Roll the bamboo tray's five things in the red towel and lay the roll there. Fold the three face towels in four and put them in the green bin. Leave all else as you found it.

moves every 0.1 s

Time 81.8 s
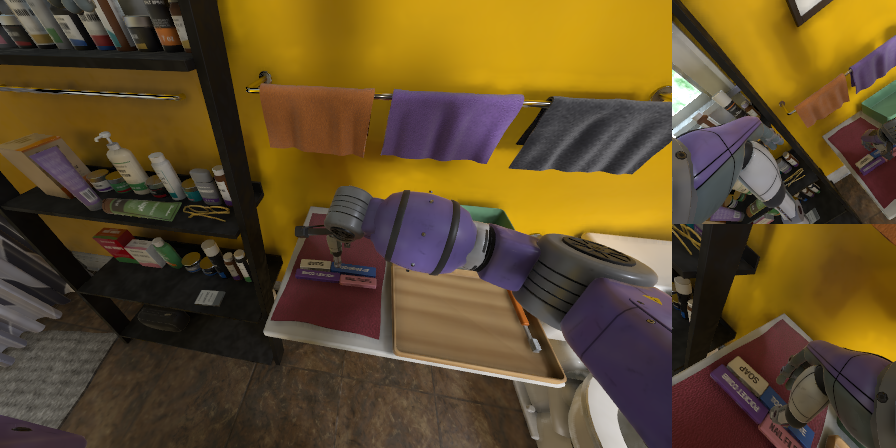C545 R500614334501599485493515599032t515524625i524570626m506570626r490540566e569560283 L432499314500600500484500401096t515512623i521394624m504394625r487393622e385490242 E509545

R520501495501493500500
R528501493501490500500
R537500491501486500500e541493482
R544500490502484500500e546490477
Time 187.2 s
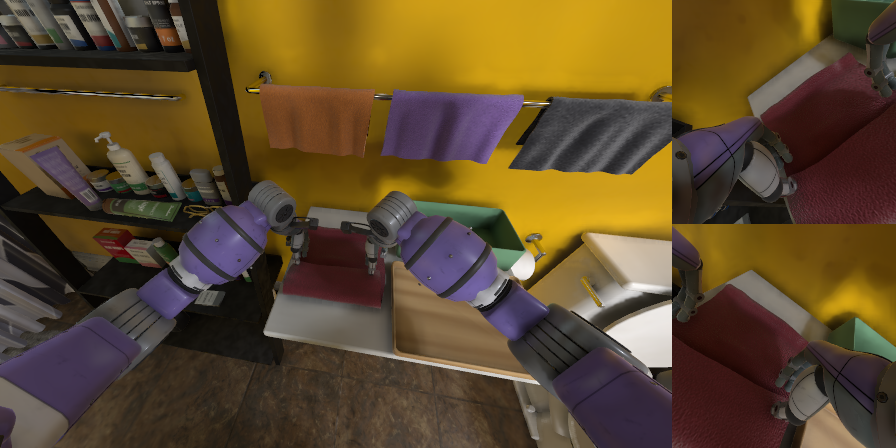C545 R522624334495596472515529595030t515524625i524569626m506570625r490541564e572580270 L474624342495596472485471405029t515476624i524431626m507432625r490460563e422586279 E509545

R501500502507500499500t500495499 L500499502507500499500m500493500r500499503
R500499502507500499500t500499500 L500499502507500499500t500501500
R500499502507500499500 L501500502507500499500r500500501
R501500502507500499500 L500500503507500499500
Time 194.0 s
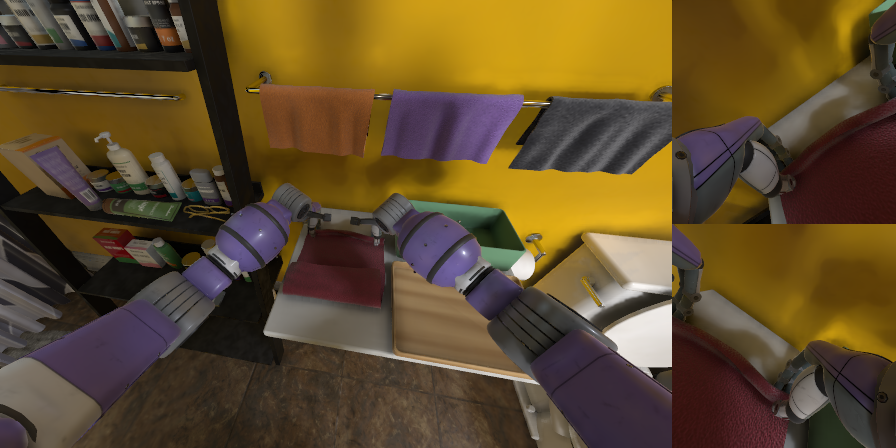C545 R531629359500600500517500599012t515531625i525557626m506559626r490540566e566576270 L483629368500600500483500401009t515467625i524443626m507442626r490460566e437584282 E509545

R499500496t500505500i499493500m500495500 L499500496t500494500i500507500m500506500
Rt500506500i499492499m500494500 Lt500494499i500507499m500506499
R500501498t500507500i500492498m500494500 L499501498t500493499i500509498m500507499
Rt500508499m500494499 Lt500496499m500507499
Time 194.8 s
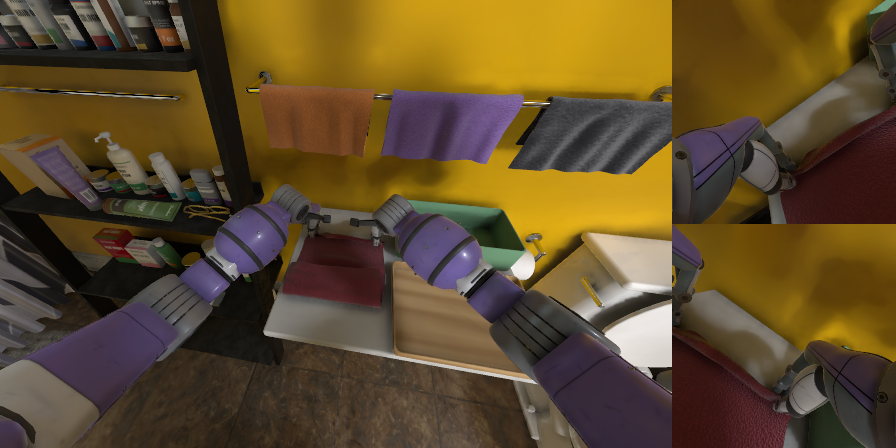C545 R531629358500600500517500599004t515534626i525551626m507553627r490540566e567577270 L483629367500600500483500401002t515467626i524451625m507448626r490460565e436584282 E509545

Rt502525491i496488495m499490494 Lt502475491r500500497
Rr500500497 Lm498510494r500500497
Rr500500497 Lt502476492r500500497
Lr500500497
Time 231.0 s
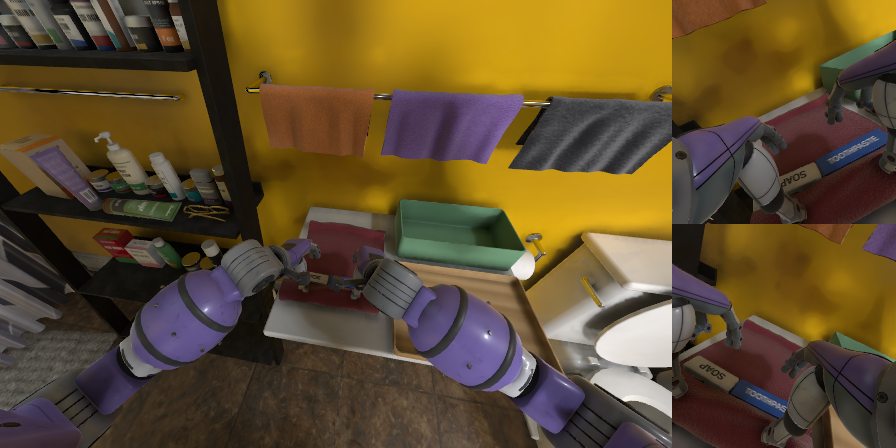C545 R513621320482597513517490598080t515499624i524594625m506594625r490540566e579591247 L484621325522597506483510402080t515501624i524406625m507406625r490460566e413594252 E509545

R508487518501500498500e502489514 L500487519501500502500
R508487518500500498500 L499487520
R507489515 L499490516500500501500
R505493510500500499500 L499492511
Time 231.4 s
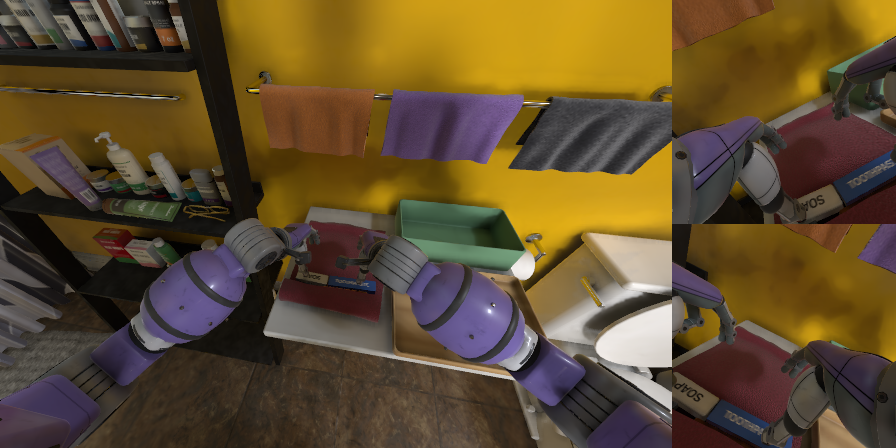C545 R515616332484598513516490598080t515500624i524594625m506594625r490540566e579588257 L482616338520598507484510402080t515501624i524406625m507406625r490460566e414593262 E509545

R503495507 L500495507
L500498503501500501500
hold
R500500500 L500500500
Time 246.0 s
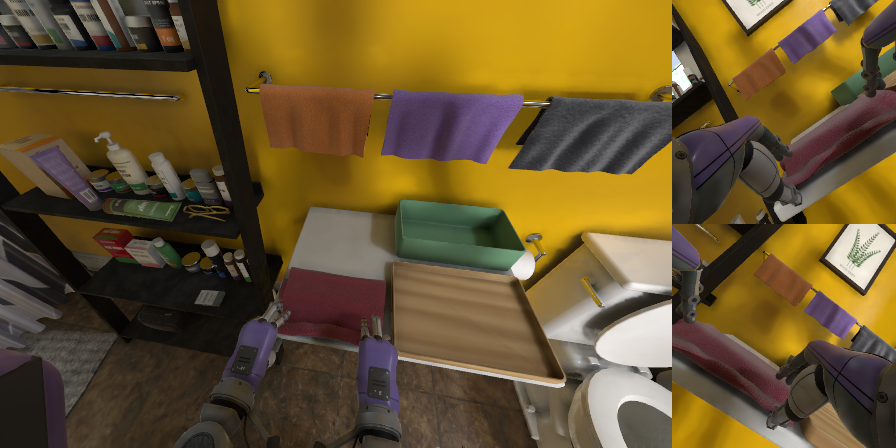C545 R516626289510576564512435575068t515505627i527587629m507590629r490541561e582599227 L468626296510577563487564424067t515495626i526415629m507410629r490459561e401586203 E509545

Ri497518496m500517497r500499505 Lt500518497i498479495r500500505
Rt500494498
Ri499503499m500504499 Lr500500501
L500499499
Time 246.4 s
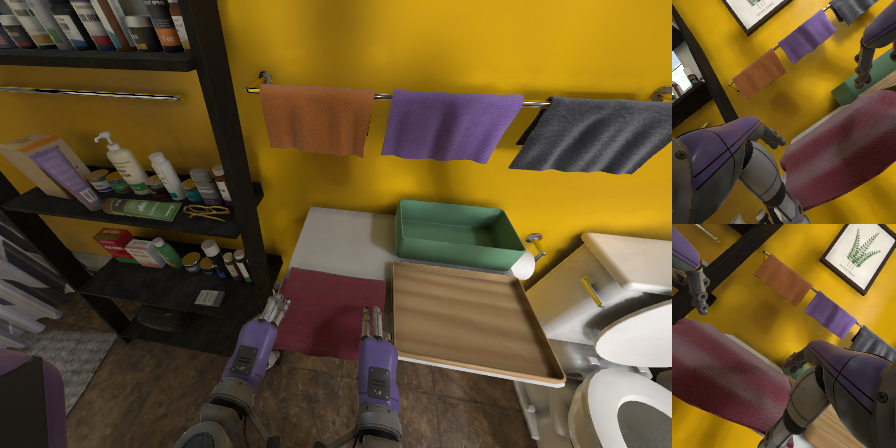C545 R516626289510576564512435575096t515488623i524604625m507606626r490540566e582599227 L468626296510577563487564424096t515512623i524398626m506394625r490459566e401586203 E509545

R500499499
R500498499 L499498499
R500498498 L499498499
R500498498 L500498498
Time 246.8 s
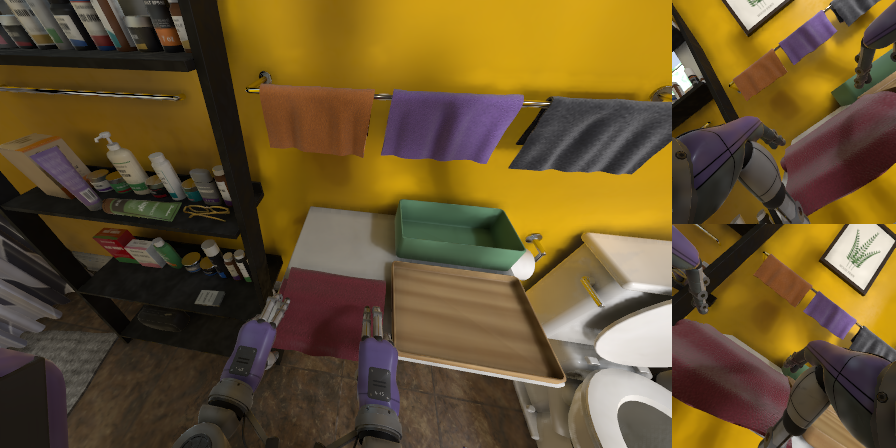C545 R516625289510576564512435575096t515488623i524606624m507606625r490540566e582599227 L468625296510577564487564425096t515513623i524398626m506394625r490460566e401585203 E509545

R499498498 L500498498
R500498499 L500498499
R500498499 L499498499
R500498499 L500498499
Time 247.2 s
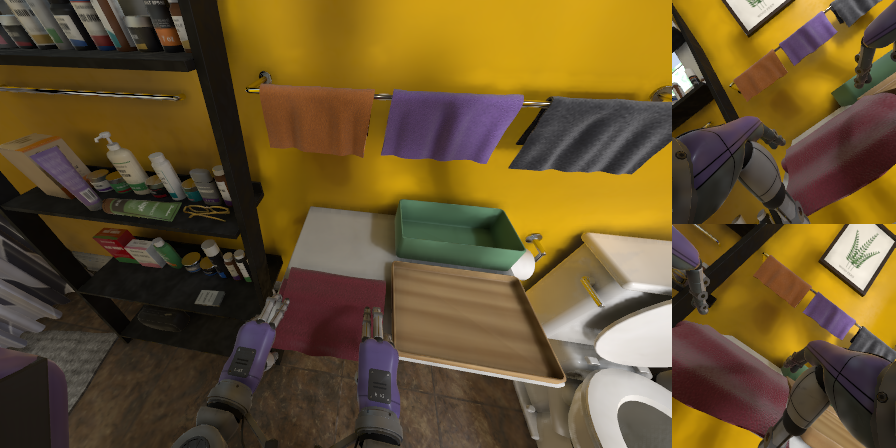C545 R516625288510576564512435575096t515488623i524606624m507606625r490540566e583599226 L468625295510577563487564424096t515513623i524398626m506394625r490460566e400585203 E509545

hold
hold
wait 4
R500498500 L500498500
R500495501499500500500 L500495500499500499500
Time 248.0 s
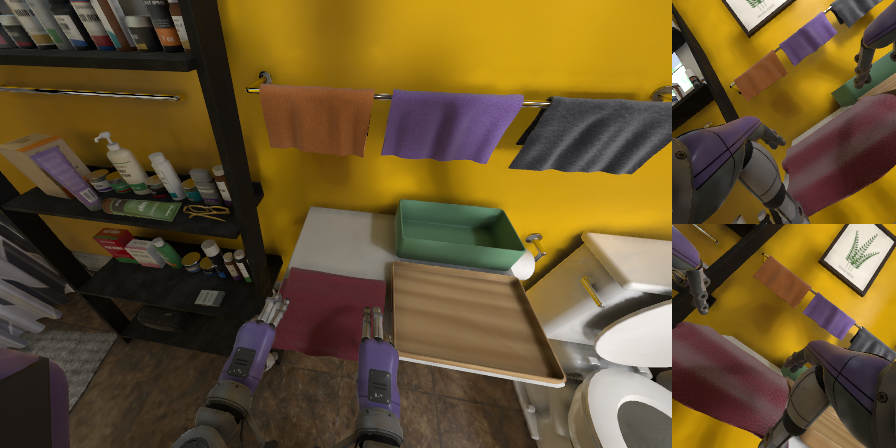C545 R515624288510576564512435575096t515488623i524606624m507606625r490540566e582599226 L468624295510577564487564424096t515513623i524398626m506394625r490460566e400585203 E509545

R500491501499499501500 L500491501
R500487501498499502500e504497505 L500487501498501499500
R499484502497499502500e503497507 L501484503497501499500
R498483505496498502500e502497508 L503483505496501499500
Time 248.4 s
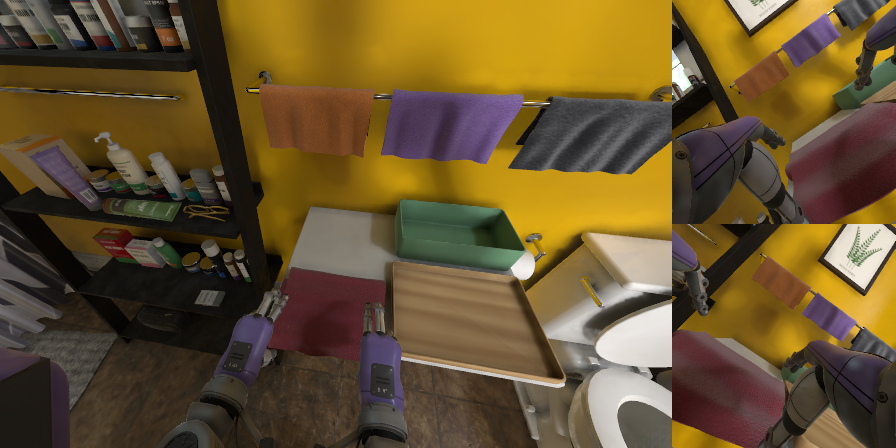C545 R516618284508578561513438577096t515488623i524606624m507606625r490540566e584597224 L469618292512578561487562423096t515513623i524398626m506394625r490460566e398582201 E509545

R498485510494498503500e502497510 L505484509493502499500
R498487514491498504500e501496513 L506487512491502499500
R497489518489498505500e499496516 L506493511492502499500
R496492519488498506500e499496517 L504498506
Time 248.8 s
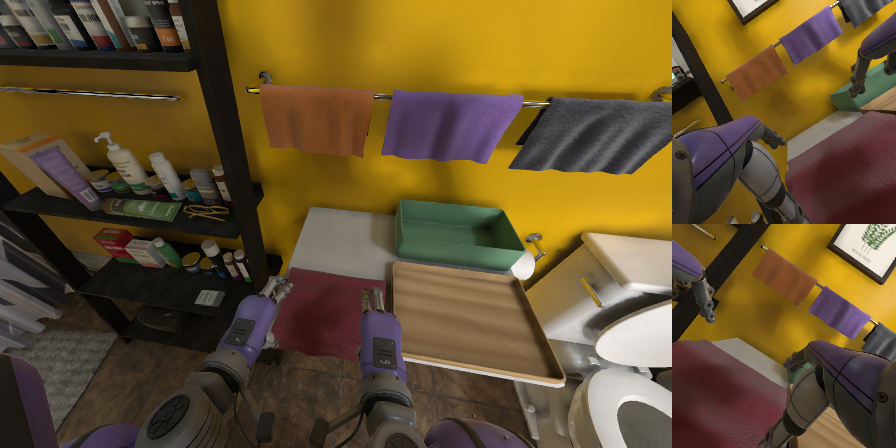C545 R514614294502586552513449585096t515487623i524606624m507606625r490540566e584596233 L471614299515584552486554417096t515513623i524398626m506394625r490460566e395584214 E509545

R498495512492499504500e499497512
hold
hold
hold
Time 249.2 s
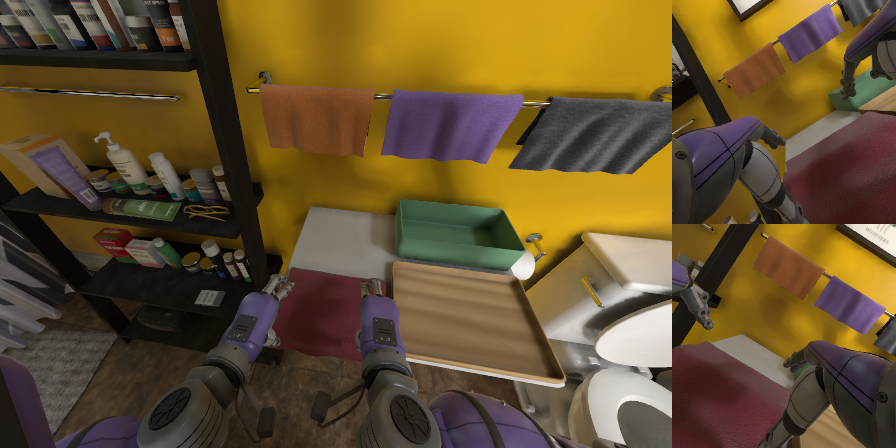C545 R514612292498589545515455588096t515487623i524606624m507606625r490540566e584595232 L472613296515585551486553416096t515513623i524398626m506394625r490460566e396584212 E509545

hold
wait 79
R499500502 L501500502499500500500
R499501504499499501500 L502500505498500499500
R499502507498499501500 L503501509498501499500
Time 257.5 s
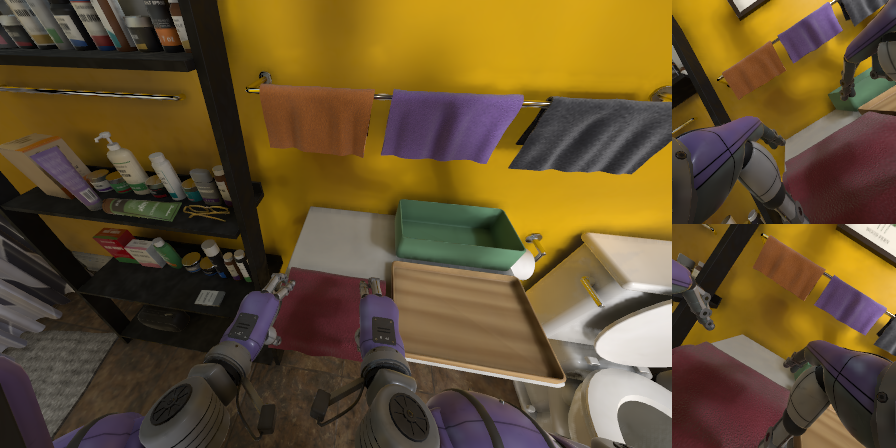C545 R514612293498589545515456588096t515487623i524606624m507606625r490540566e584595232 L472613297516585550486552416096t515513623i524398626m506394625r490460566e396585213 E509545

R500502510498500502500 L504502512497501499500
R500503513497500502500 L506502515496501499500
R499503515496499503500 L508502518495501499500
R499503517495499503500 L508503519493502499500e503506530
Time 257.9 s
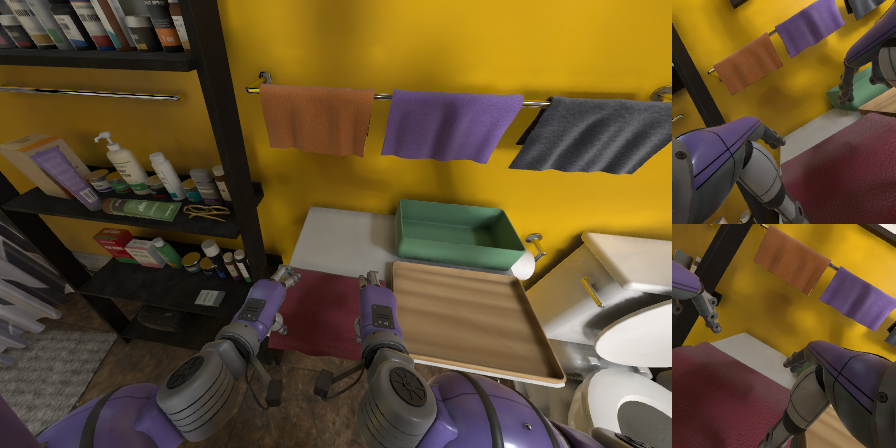C545 R514613298495591541516460590096t515487623i524606624m507606625r490540566e584594235 L475614303518588545485547413096t515513623i524398626m506394625r490460566e398588221 E509545

R498503517494499503500 L508503519491502498500e503504532
R498503517492499504500 L509502519490501498500e505503533
R497503517492499504500 L509502518488501499500e507503534
R498503516491499504500 L509501517486501499500
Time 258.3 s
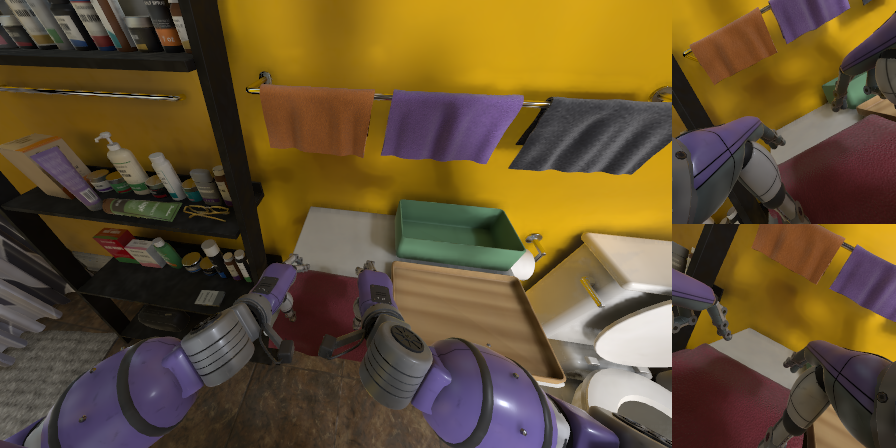C545 R513615305489594531516471594096t515487623i524606624m507606625r490540566e583592240 L479616310520593531485534407096t515513623i524398626m506394625r490460566e400589234 E509545

R497503515490499504500 L509501517485501499500
R497504514489499505500e497493515 L509502515485501499500
R497505512488499504500 L508503513485501499500
R498505510489500503500 L506504510487501500500
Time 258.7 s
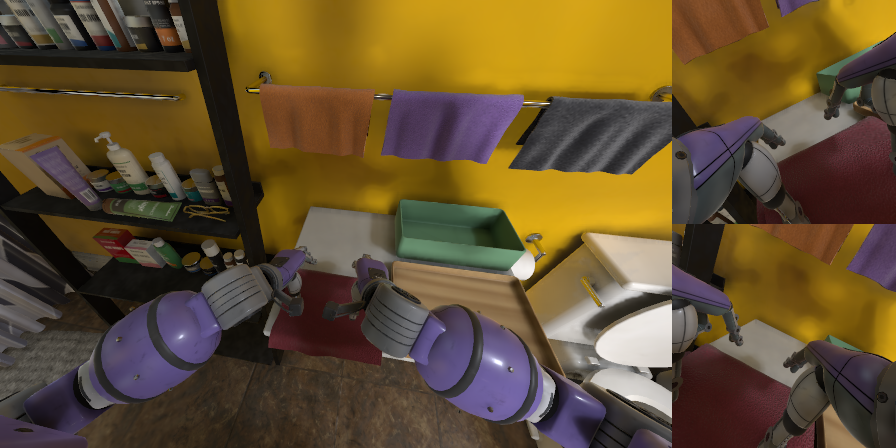C545 R510617314483597515516487598096t515487623i524606624m507606625r490540566e582591250 L481618319521597510484514402096t515513623i524398626m506394625r490460566e404591251 E509545

R498505506491500503500 L505503507490500500500
R499503504494500502500 L503503504493500500500
R500502502496500501500 L501502503495500500500
R500501501
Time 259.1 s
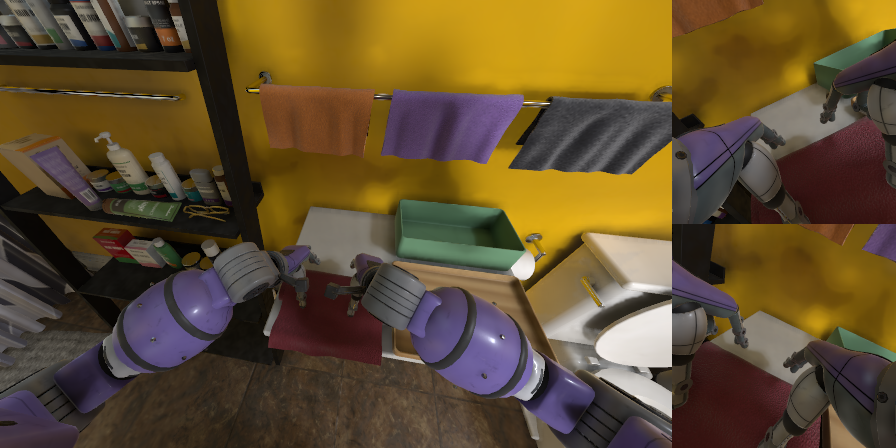C545 R509619316480598505516498599096t515487623i524606624m507606625r490540566e580590253 L483619321521598499484502401096t515513623i524398626m506394625r490460566e407591256 E509545

hold
hold
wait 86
R500501500 L501501501
R500503500 L501503501
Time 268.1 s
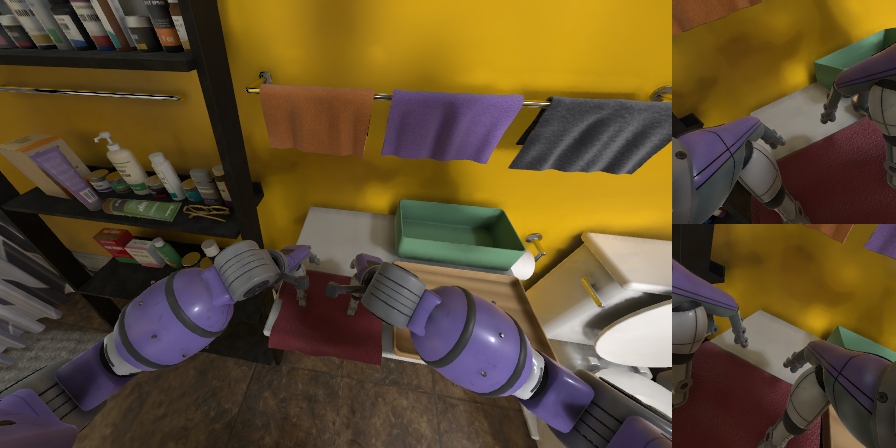C545 R509619316480598505516498599096t515487623i524606624m507606625r490540566e580590253 L483619321521598498484502401096t515513623i524398626m506394625r490460566e408591257 E509545

R500505501 L500505501
R500507501 L500507502
R500508501 L500509503
R500510501 L501511502
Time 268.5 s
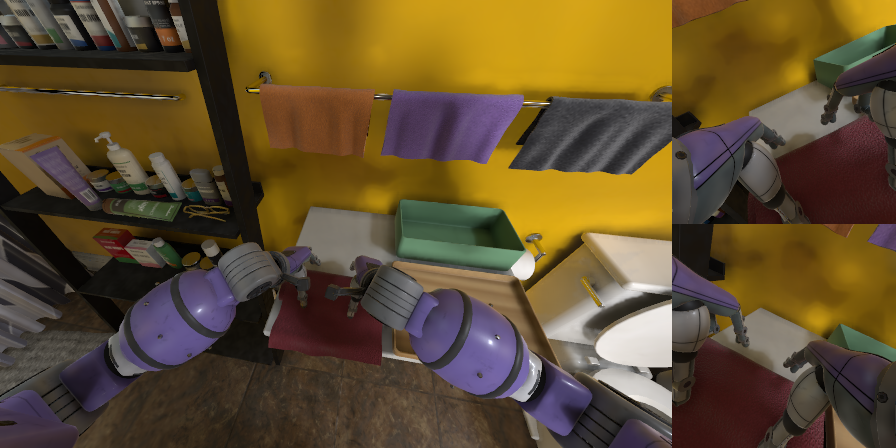C545 R510621312480598505516498599096t515487623i524606624m507606625r490540566e580590247 L484621319521598498483502401096t515513623i524398626m506394625r490460566e409591253 E509545

R500511501 L501511501
R500511500 L500510501
R500510500 L500510501
R500509500 L500509500
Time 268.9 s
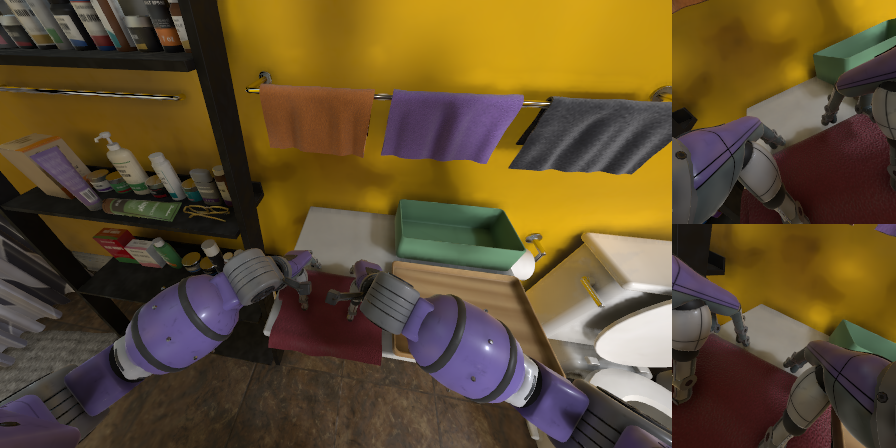C545 R509626316480598505516498599096t515487623i524606624m507606625r490540566e580592250 L483626323521598498484502401096t515513623i524398626m506394625r490460566e409593255 E509545

R500508500 L500508500
R500506500 L500507500
R500505500 L500505500
R500503500 L500503500
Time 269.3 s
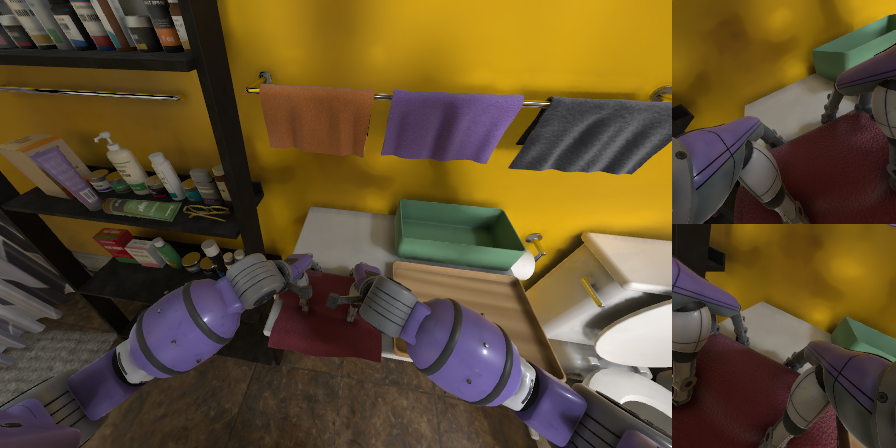C545 R510628313480598505517498599096t515487623i524606624m507606625r490540566e580592245 L484629319521598498483501401096t515513623i524398626m506394625r490460566e409592251 E509545

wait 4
Rt500501500
hold
Rt500510502i500496501m500496500 Lt500491502i500502500m500505500
Rt500515502i500490501m500490500 Lt500485502i500508500m500511500
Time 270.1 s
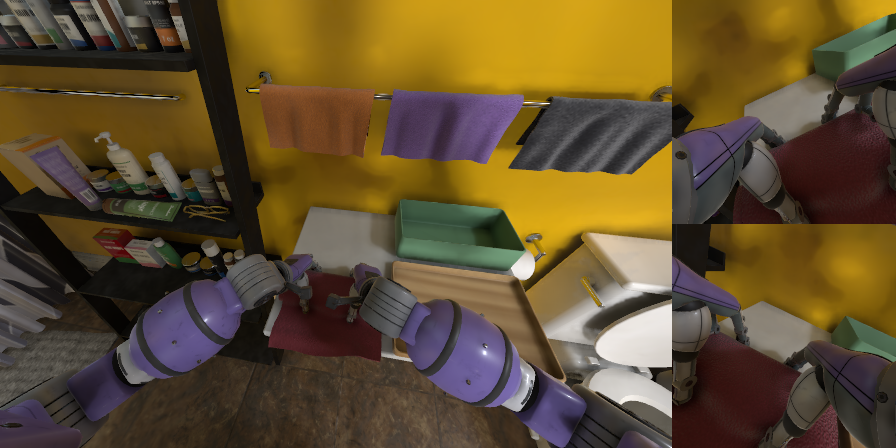C545 R509630316480598505516498599096t515490623i524605625m507605625r490540566e579593249 L483630323521598498484502401096t515511623i524399626m506395625r490460566e409593254 E509545

Rt500517501i500488501m500488500 Lt500485501i500508499m500513500
Rt500513500i500488500m500488500 Lt499489500i500506499m500512500
Rt500511500i500488500m500488500 Lt499489500i500508499m500512500
Rt500514500i500488500m500488500 L500500501t500495500i500512500m500512500
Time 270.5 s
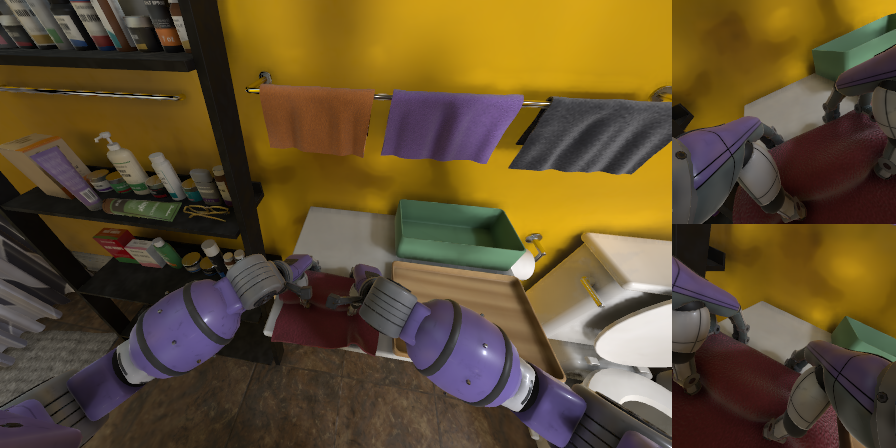C545 R510629313480598505517498599073t516504624i524592625m507592625r490540566e580592245 L484629319521598498483501401076t515500624i524408625m506408625r490460566e409593251 E509545

Rt499504500i499500500m500488500 Lt500499500i500512500m500504500
Rt500506500i500499500m500500499 Lt500497500i500503500m500501500
Rt500511500i499496500m499498499r500500498 Lt500490501m500502500r500500499
Rt500513500r500500497 Lt500487501i499503500m500504500r500500497
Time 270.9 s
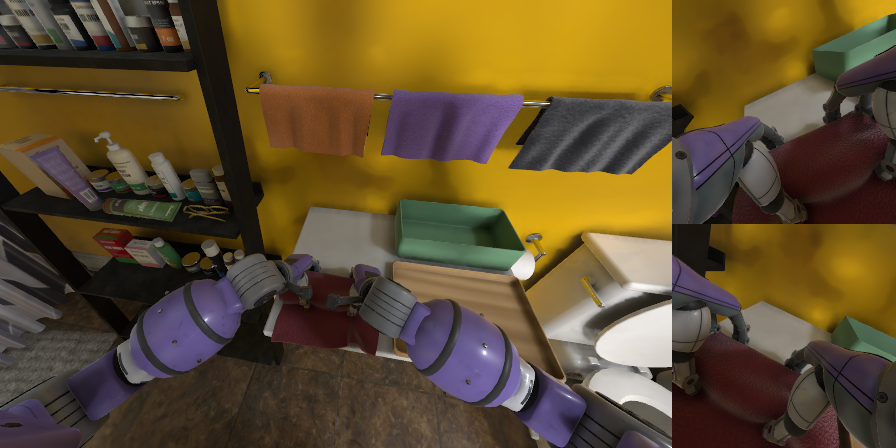C545 R509630316480598505516498599073t515504624i524592625m507591625r490540566e579593249 L483630323521598498484502401076t515502624i524411625m506410625r490460566e409593254 E509545

Rr500500497
R500500501m500496500r500500497 Lr500500497
R501500502r500500497 Lr500500497
R501500502r500500497e503497503 L500500501
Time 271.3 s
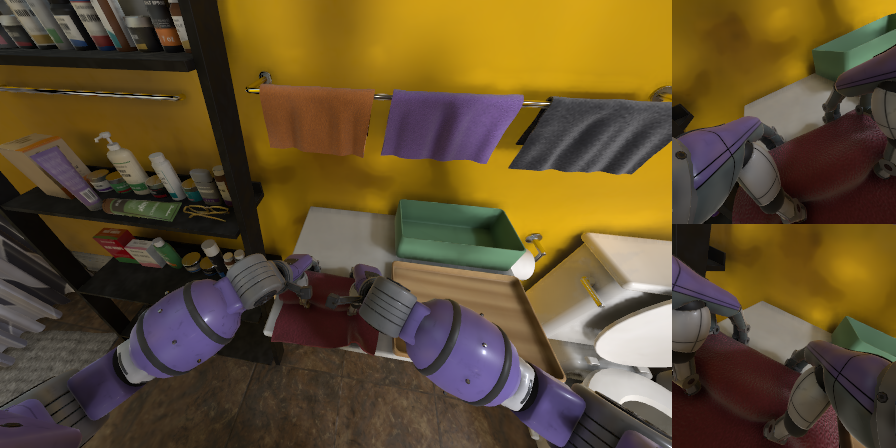C545 R510629313480598505516498599072t515505624i523592625m506592625r490540562e580592245 L484629319521598498483501401075t515501624i524411625m506410625r490460562e410593251 E509545

R501500502r500500497 Lr500500497
Rr500501498 L500501501
R500500502r500501498 L500501501r500499498
R500500502 L500500501
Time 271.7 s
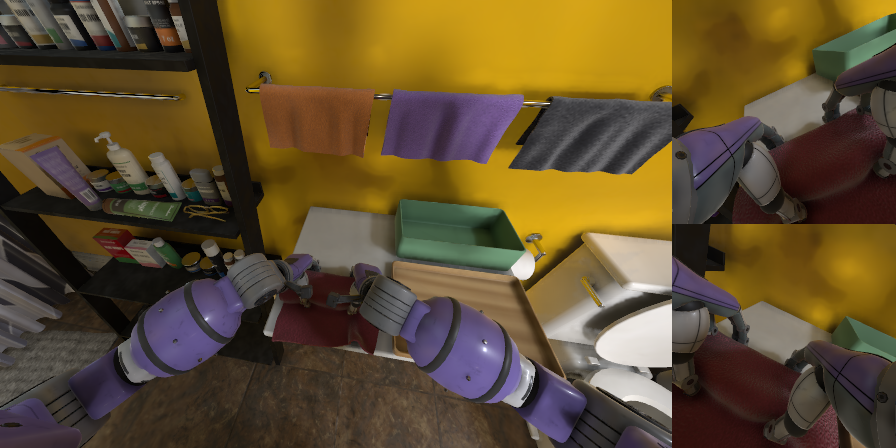C545 R510629313480598505516498599072t515505624i524591625m506592625r490541558e580591246 L484629319521598498483501401075t515501624i524411625m506410625r490459559e410593251 E509545

R501500502r500501499 L500500501
R501500502 L500500501r499499499
R501500502 L500500501
R500500502 Lr500499499
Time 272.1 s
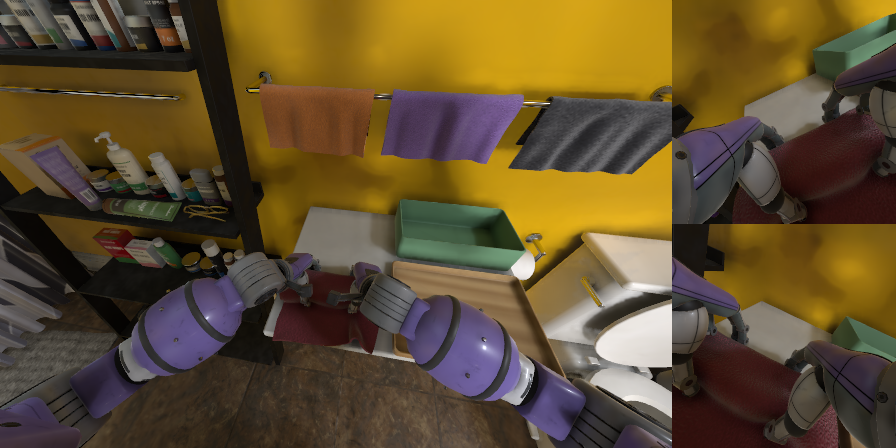C545 R511629314480598505516498599072t515505624i524591625m506592625r490542557e580591246 L484629320521598498483501401075t516501624i524411625m506410625r490458558e410593251 E509545

hold
R500500501
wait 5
L500501501
hold
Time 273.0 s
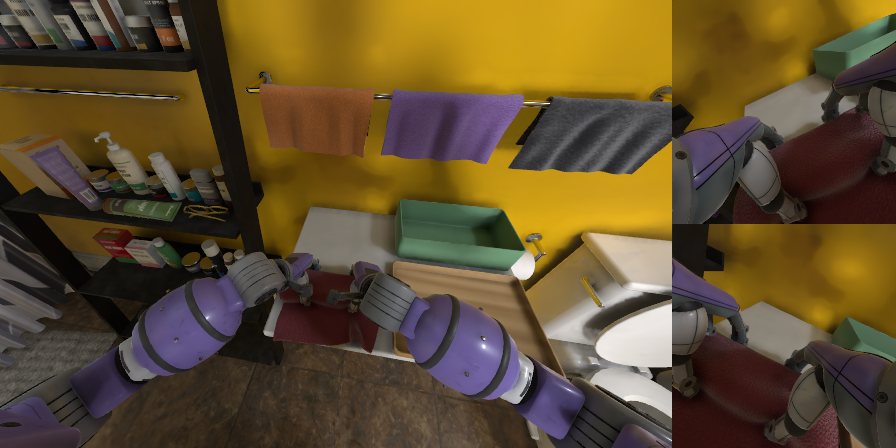C545 R511629314480598505516498599072t515505624i524591625m506592625r490542557e580591246 L484629320521598498483501401075t516500624i524411625m506410626r490457557e410593251 E509545

L500500500
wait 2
L500500500
R500499500 L500499500
R500497500 L500498500
R501496500 L500496500
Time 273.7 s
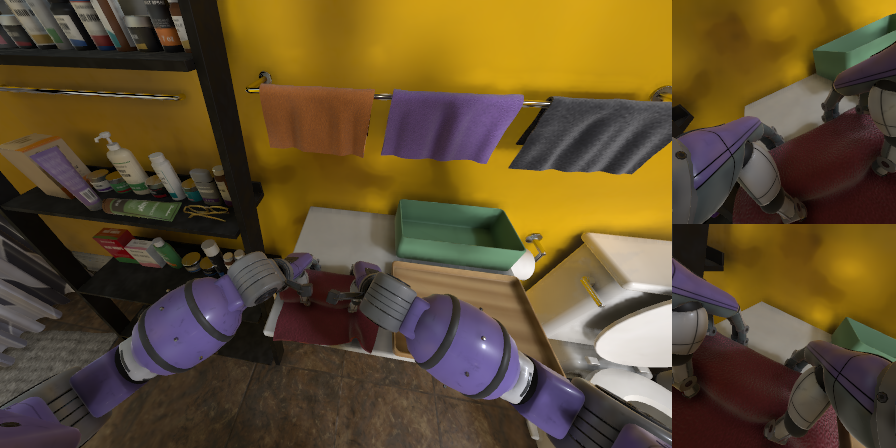C545 R510629318480598505516498599072t515505624i524591625m506592625r490542557e579592251 L483629324521598498484501401075t516500624i524411625m506410626r490457557e409593255 E509545

R501494500 L500494500
R500492500 L500492500
R500491501 L500491500
R500490501 L500490500
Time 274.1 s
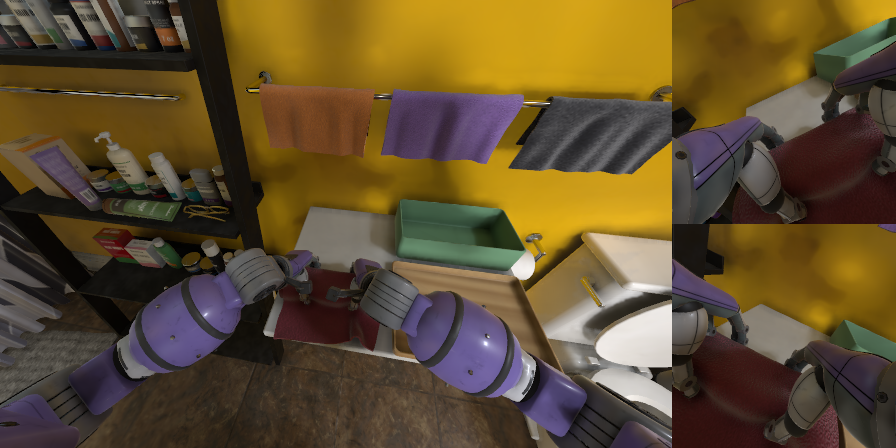C545 R510626318480598505516498599072t515505624i524591625m506592625r490542557e580591251 L483626324521598498484502401075t516500624i524411625m506410626r490457557e409593255 E509545

R500489500 L500489500
R500488500 L499488500e497495507
R500489500 L500489501
R500491500 L500491500
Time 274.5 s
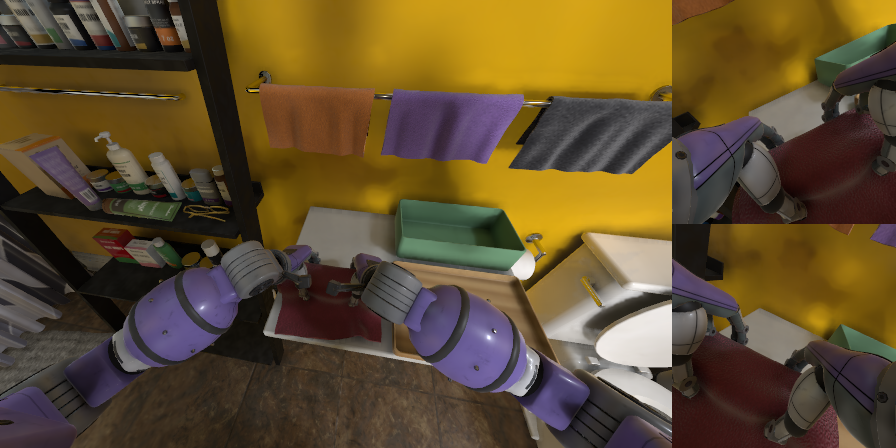C545 R510622318480598505516498599072t515505624i524591625m506592625r490542557e580590253 L483622324521598498484502401075t516500624i524411625m506410626r490457557e408591257 E509545

R500494500 L500494500
R500496500 L499496500
hold
L500499500
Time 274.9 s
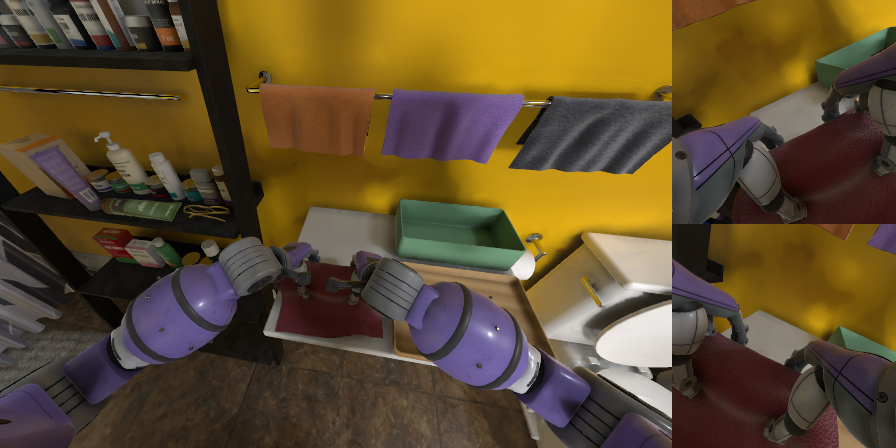C545 R510620318480598505516498599072t515505624i523591625m506592625r490542557e580590253 L483620324521598498484502401075t516500624i524411625m506410626r490457557e408591258 E509545

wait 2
R500498500 L500498500
R500496500501500500500 L500496501
R500493501 L500493501501500500500
R501490502501500500500 L500490502
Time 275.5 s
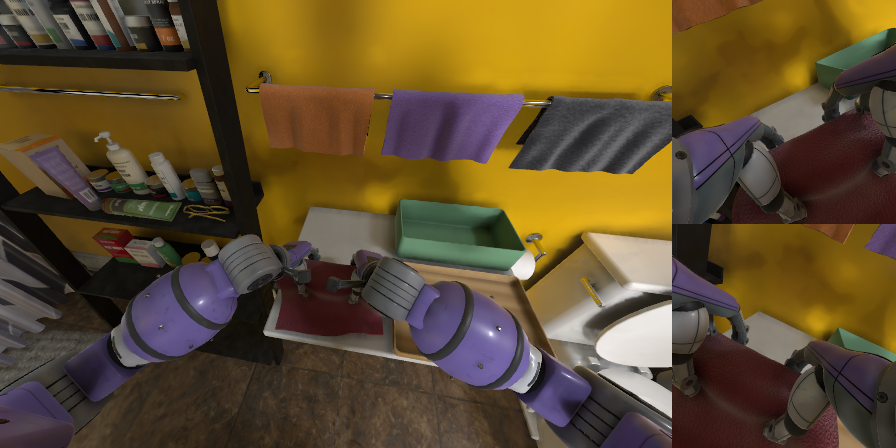C545 R510618319480598506516497599072t515505624i523591625m506592625r490542557e580589254 L483618324521598499484502401075t515500624i524411625m506410626r490457557e409591259 E509545

R501487503502500500500 L500487503502500499500
R501484504503500500500e502494506 L500485503502500499500
R501484504e502493507 L501484503502500500500
R502483504502500499500 L502483504503500500500
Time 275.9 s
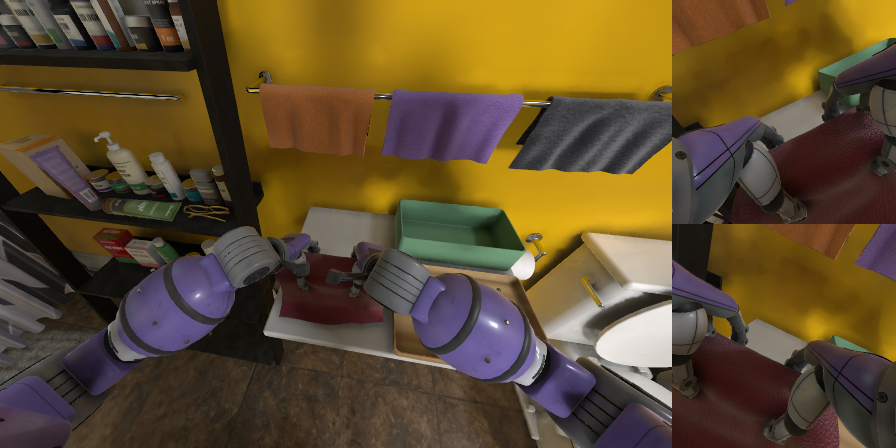C545 R510612320480598509516494599072t515505624i523591625m506592625r490542557e580587256 L483613326522598502484505401075t515500624i524411625m506410626r490457557e409590261 E509545

R504483505503500499500 L504484505503500500500
R505484506503500500500 L505484506503500499500
R507485507503500500500 L506484507503500499500
R507485507503500500500 L506485508503500500500
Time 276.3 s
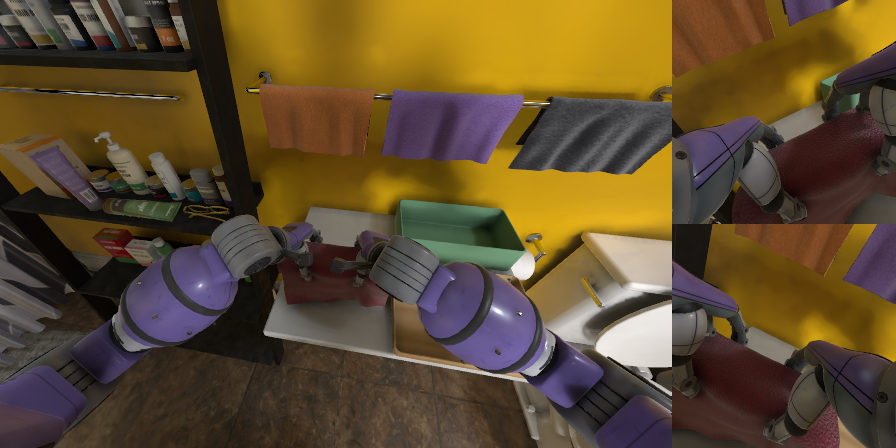C545 R512606323481597513515490598072t515505624i523591625m506592625r490542557e581585258 L485606328523597506484510402075t515500624i524411625m506410626r490457557e411589264 E509545

R506487507503500499500 L506487507503500500500
R506489506503500499500 L505489506
R504492504 L504492504502500499500
R503495502 L503495503
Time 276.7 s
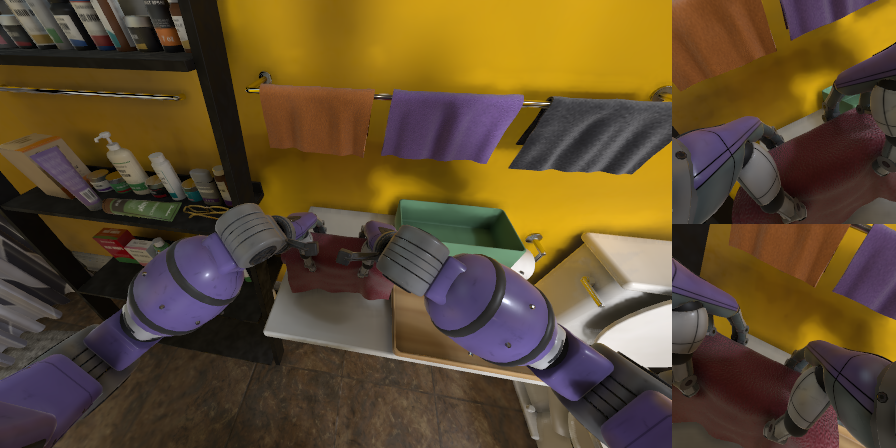C545 R514601325482597516515486598072t515505624i523592625m506592625r490542557e583584259 L488601331523597509484513402075t515500624i524411625m506410626r490457557e413589267 E509545

R501497501 L501497501
hold
hold
hold
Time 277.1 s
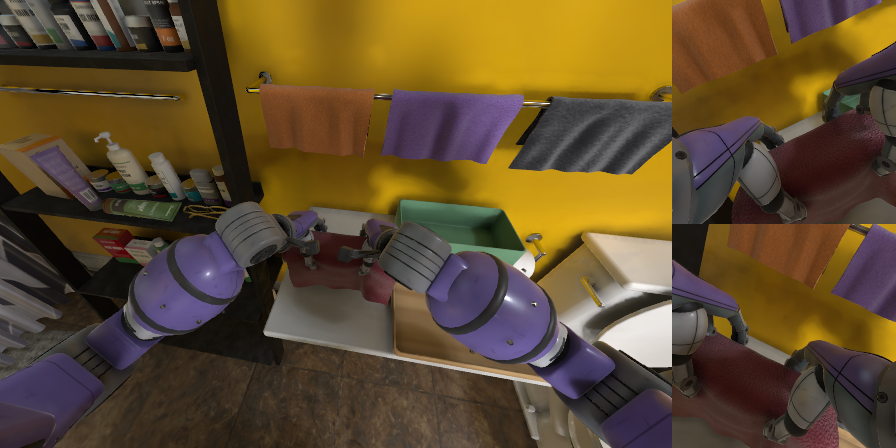C545 R515601326482597516515486598072t515505624i523592625m506592625r490542557e583583259 L488601331523597510485514402075t515500624i524411625m506410626r490457557e414589267 E509545

hold
hold
hold
B500498500
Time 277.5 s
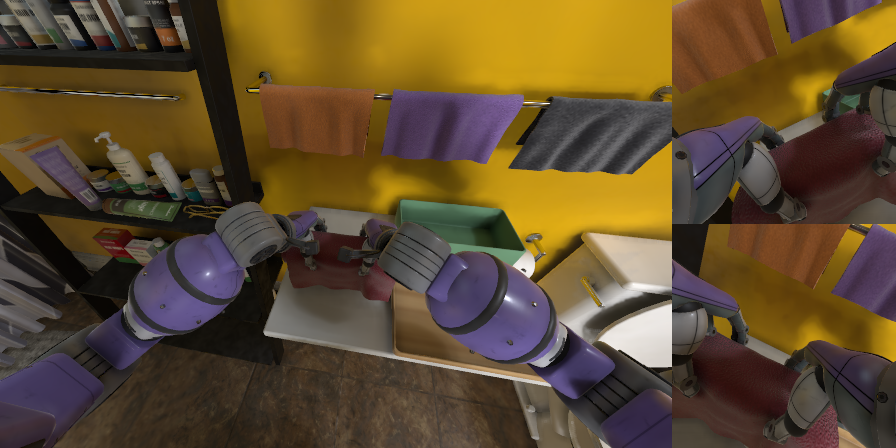C545 R515601326482597516515486598072t515505624i523592625m506592625r490542557e583583259 L488601331523597510485514402075t515500624i524411625m506410626r490457557e414589267 E509545

B500493500
B500487500
B500480500
B500474500
